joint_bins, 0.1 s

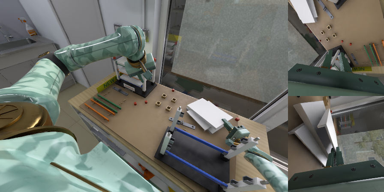R joints 49 18 -68 28 -3 45 -61, 656 -157 83, 74 66 -13, 6 12 99, 4. L joints 77 62 -61 126 109 -115 -38, 446 273 343, 42 0 -91, -64 71 -30, 24. Torso joints 451. Base. Head 34 45. Camera 101 46 641, 58 40 -71, 57 -82 0

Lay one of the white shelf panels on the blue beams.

128 128 128 128 128 128 128 0 128 128 128 128 128 128 128 56 128 128 128 128 128 128
